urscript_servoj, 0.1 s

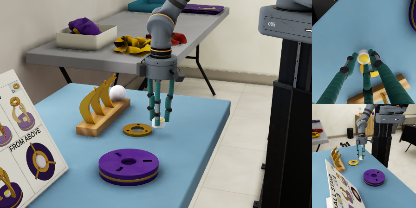R joints -54 106 76 71 -10 38 -8, 428 -223 61, 0 -1 -100, 80 60 -1, 38. Torso joints 879. Camera 1404 788 614, -65 -68 -34, -73 69 2
servoj([-0.9509, 1.8479, 1.3264, 1.2386, -0.1813, 0.6558, -0.1315])
rq_move(180)
set_torso([0.879])

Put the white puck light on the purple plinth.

servoj([-0.9320, 1.7384, 1.3287, 1.2043, -0.1743, 0.6867, -0.2191])
rq_move(199)
